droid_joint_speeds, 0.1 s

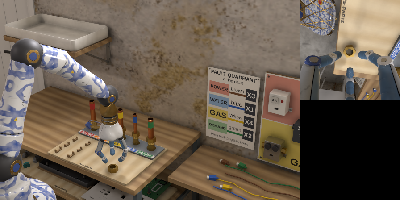R joints -6 21 -25 117 12 44 -8, 445 -107 71, 1 0 -100, 95 -32 1, 46, tips 0 -31 146, 26 15 146, -27 16 147. Torso joints 524. Base. Camera -629 -1033 994, 74 51 -44, 56 -83 -2

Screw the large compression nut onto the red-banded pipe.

[0.00, 0.00, 0.00, 0.00, 0.00, 0.00, 0.00, 0.68, 0.000, 0.000, 0.000, 0.000, 0.000, 0.000, 0.000, 0.000, 0.000, 0.000, 0.000, 0.000, 0.00]
